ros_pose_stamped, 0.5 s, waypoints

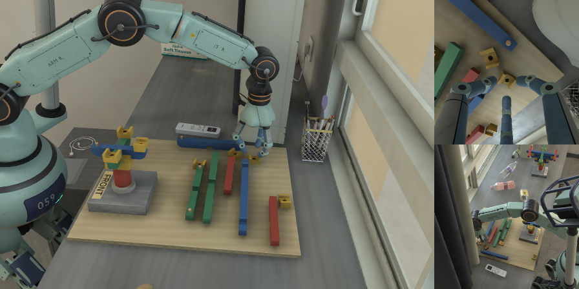R 535 308 860, 0 0 -100, 88 48 0, 39, tips 0 -28 147, 24 14 147, -23 14 146. Base. Camera 801 -591 1466, -33 77 -54, 91 41 3
pose: {position: {x: 0.5348, y: 0.3082, z: 0.8603}, orientation: {x: 0.511, y: 0.859, z: 0.002, w: 0.002}}
gripper: {position: 0.0391}
thumb: {thumb_x: 0.0000, thumb_y: -0.0277, thumb_z: 0.1468}
index: {index_x: 0.0242, index_y: 0.0137, index_z: 0.1468}
middle: {middle_x: -0.0235, middle_y: 0.0136, middle_z: 0.1465}
base: {forward: 0.0000, left: 0.0000, turn_left: 0.000}

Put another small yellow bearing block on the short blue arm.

pose: {position: {x: 0.5347, y: 0.3084, z: 0.8271}, orientation: {x: 0.510, y: 0.860, z: 0.004, w: -0.002}}
gripper: {position: 0.0408}
thumb: {thumb_x: 0.0000, thumb_y: -0.0287, thumb_z: 0.1468}
index: {index_x: 0.0236, index_y: 0.0141, index_z: 0.1467}
middle: {middle_x: -0.0245, middle_y: 0.0146, middle_z: 0.1465}
